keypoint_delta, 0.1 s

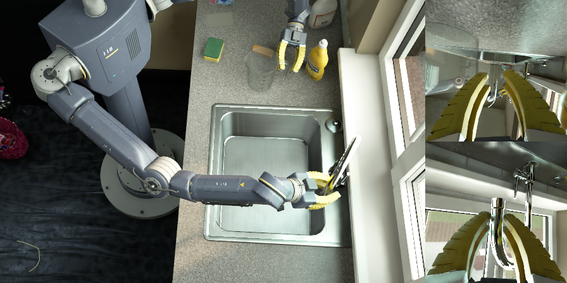R 340 1295 466, 82 54 19, -23 0 97, 22. L 271 1460 1003, -19 38 -91, 97 21 -11, 29. Camera 2457, -1 90 44, 100 1 0

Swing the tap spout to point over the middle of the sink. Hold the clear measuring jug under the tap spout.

R500500500499500505501500495 L500500500472494503528506497
